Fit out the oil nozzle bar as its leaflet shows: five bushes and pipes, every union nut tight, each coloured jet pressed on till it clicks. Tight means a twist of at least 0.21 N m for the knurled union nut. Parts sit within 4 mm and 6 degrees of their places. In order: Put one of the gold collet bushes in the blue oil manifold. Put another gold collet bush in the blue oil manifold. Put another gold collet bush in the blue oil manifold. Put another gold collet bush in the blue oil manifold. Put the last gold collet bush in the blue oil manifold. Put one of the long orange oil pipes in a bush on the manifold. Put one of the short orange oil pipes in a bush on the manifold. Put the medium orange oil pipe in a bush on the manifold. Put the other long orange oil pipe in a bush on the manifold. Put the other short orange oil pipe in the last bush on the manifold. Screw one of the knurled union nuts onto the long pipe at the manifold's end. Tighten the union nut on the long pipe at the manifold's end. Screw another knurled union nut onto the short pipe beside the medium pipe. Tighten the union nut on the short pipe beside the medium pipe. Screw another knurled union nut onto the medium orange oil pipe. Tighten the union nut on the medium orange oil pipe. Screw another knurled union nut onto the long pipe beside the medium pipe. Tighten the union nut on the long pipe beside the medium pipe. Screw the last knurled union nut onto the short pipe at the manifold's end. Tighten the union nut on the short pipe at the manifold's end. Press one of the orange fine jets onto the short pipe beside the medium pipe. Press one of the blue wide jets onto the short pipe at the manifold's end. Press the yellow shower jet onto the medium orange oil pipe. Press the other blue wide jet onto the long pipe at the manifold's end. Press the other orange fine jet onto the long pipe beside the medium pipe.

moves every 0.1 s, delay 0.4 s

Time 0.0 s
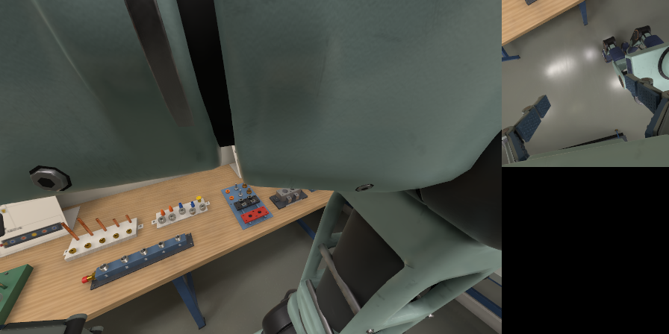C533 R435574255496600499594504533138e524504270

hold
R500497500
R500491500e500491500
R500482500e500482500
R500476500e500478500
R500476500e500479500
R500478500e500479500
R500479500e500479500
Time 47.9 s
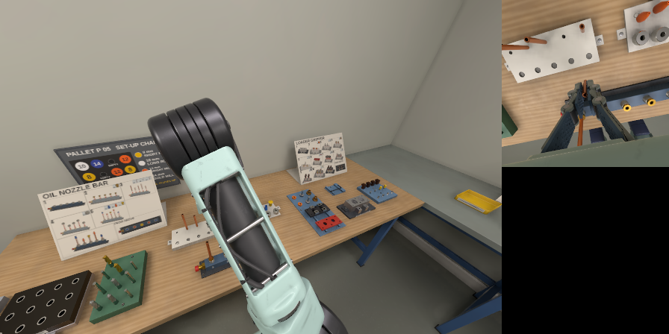C533 R460653365499600501593501537009e479524306

R510505484
R503503494
hold
R500500500
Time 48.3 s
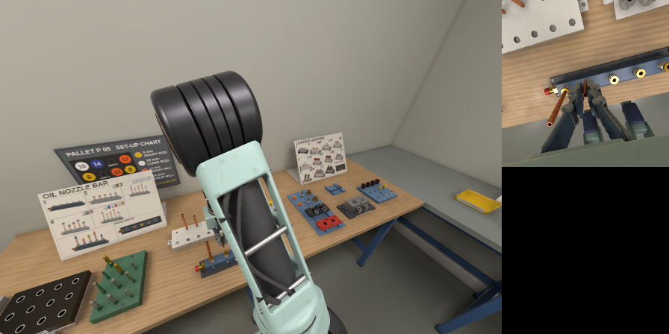C533 R471653349499600501593501537009e488515296

hold
R500501500
R500504500
R500507500
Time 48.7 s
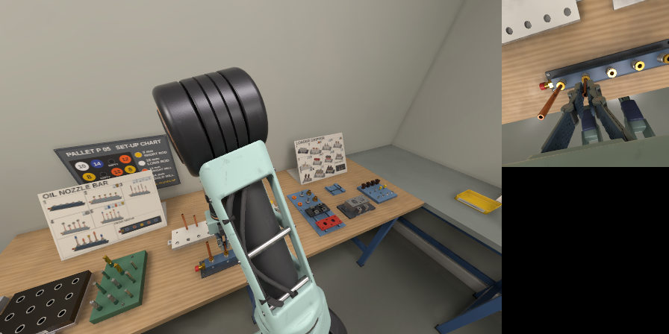C533 R473654346500600500593500537009e489514295

R501507500
R500507501
R500508501
R500509500
R500508500
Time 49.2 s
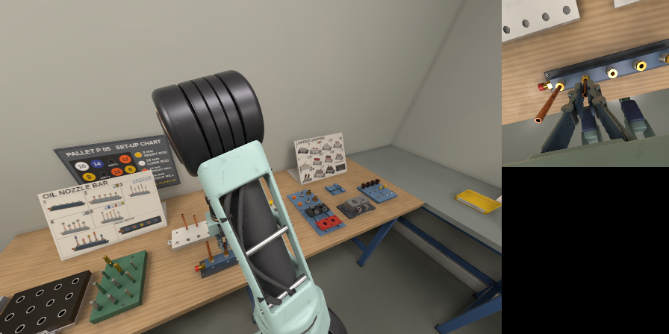C533 R473656346500600500593500537009e488515296

R500506500
hold
hold
R500501500500500500518
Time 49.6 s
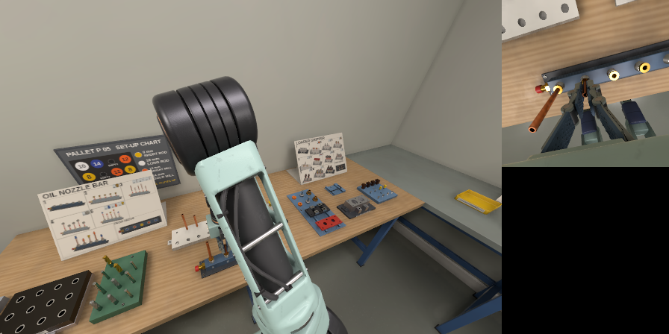C533 R473659346500600500593500537009e487516298

hold
hold
hold
hold
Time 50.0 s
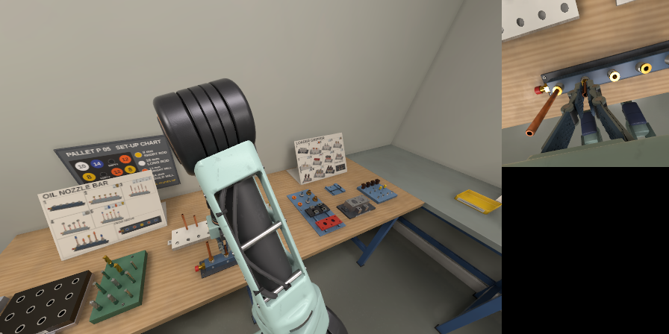C533 R473660346500600500593500537009e486517299

hold
R497498505
R493495515
R485495525
R476498532
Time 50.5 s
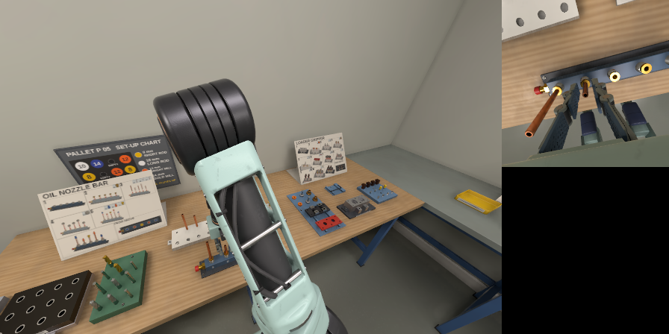C533 R473660346500600500593500537027e486517299

R467503533
R461507532
R459510529e473525514
R459512527
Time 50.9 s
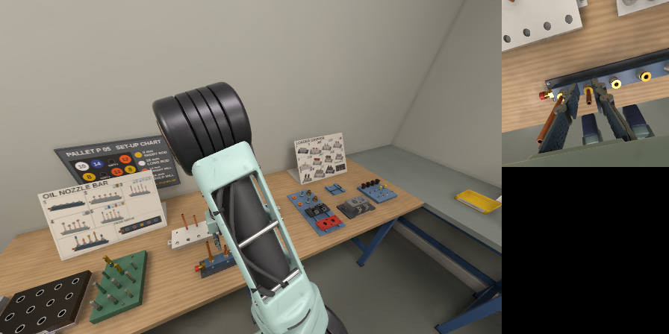C533 R470659352499600500593501537027e484519301

R459513526
R459514526
R463514526
R471512524
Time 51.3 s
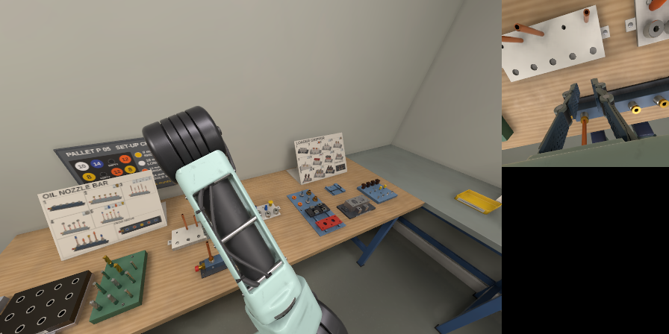C533 R454661366500600499593500537027e474528308

R481509522
R489506520
R494504515
hold
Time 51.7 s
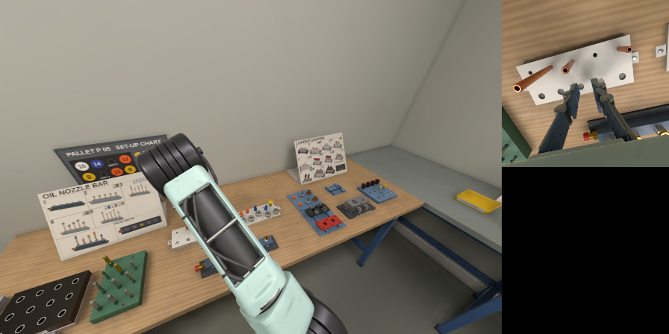C533 R437667377500600499593500537027e464542315

hold
hold
hold
R500500500500500500473
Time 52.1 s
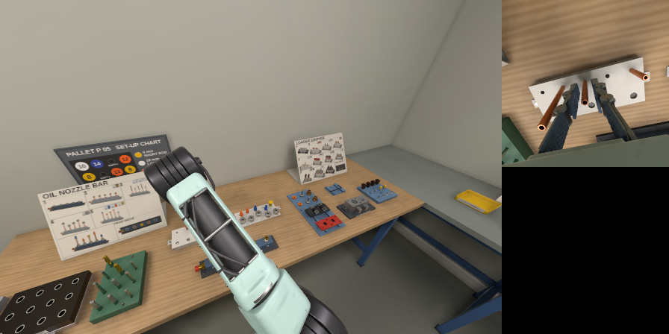C533 R431670385500600499593500537027e462550320

hold
hold
hold
hold
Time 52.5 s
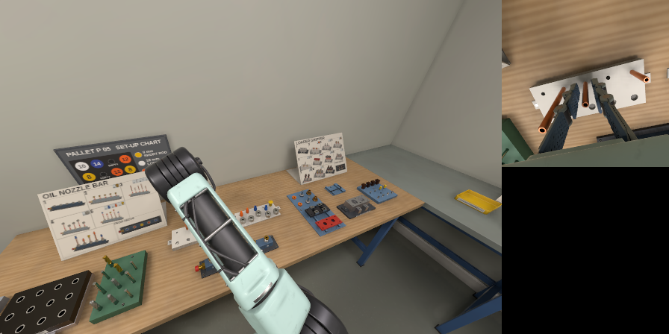C533 R431671385499600500593501537027e462550320

hold
hold
hold
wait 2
R500494501
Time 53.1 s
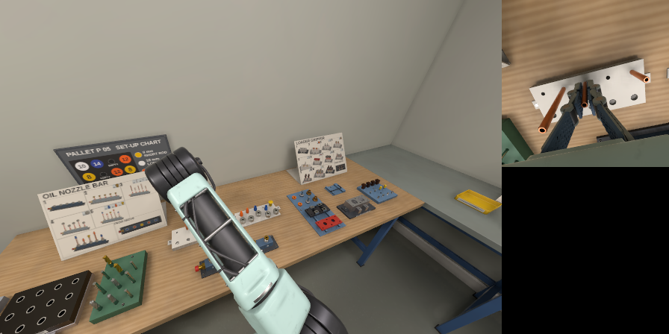C533 R431671385499600500593501537009e462550320

R500485501
R504477498
R512474494
R524475487
R536480480
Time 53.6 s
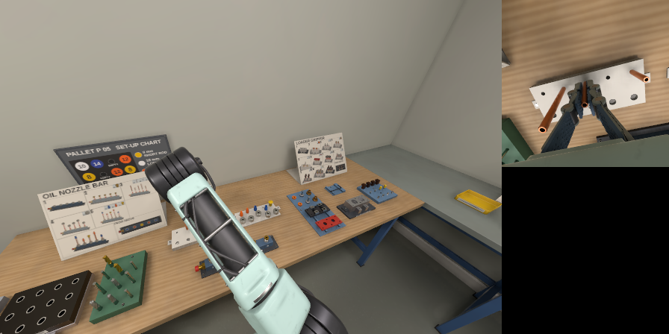C533 R431670385499600500593501537009e462550320

R542486477
R546489475e520471482
R546491474
R546493474
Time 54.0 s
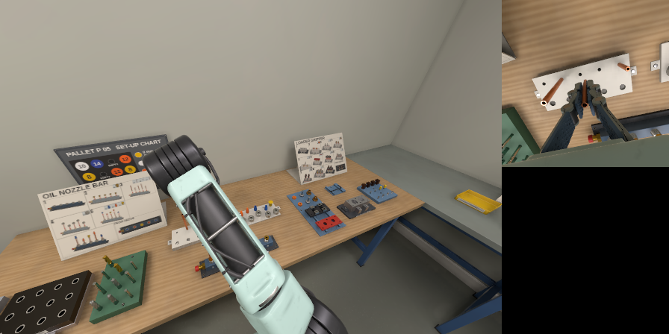C533 R436659383499600500593501537009e467540316

R546495474
R546497473
R546498473
R544499473
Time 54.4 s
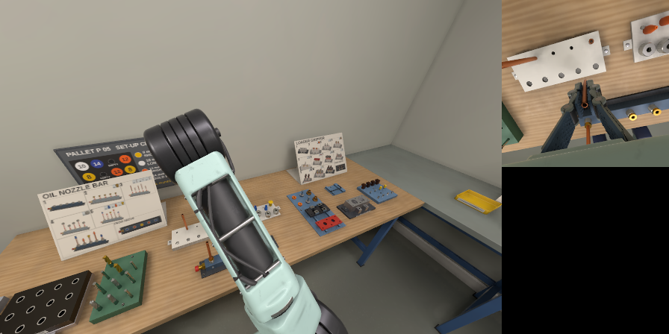C533 R455654372499600501593501537009e476527308

R538501475
R527504480
R515505487
hold
